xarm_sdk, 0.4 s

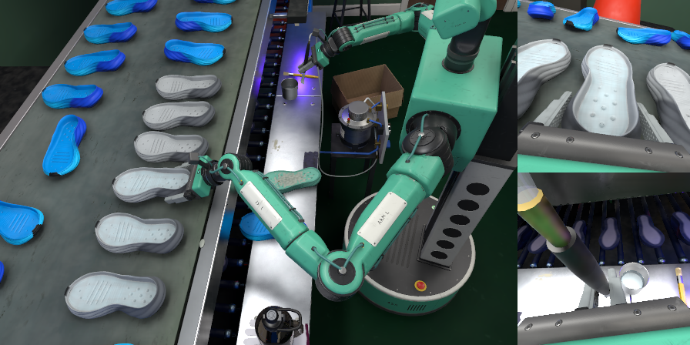R 603 -284 902, 74 30 -60, 39 -92 2, 15. L 707 516 1071, 88 26 -41, 28 -96 0, 97. Base. Camera 151 981 1920, 32 -53 -78, -92 -38 -11
right.set_servo_cartesian([603.0, -283.8, 902.0, 178.2, -52.9, 24.4])
right.set_gripper_position(113)
left.set_servo_cartesian([707.1, 515.9, 1070.7, 179.5, -66.0, 16.8])
left.set_gripper_position(747)
base.move(0.0, 0.0, 0.0)

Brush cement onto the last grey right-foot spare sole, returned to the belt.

right.set_servo_cartesian([602.5, -284.0, 902.4, 178.2, -53.0, 24.4])
right.set_gripper_position(2)
left.set_servo_cartesian([715.1, 518.0, 1054.1, 180.0, -66.4, 16.3])
left.set_gripper_position(850)
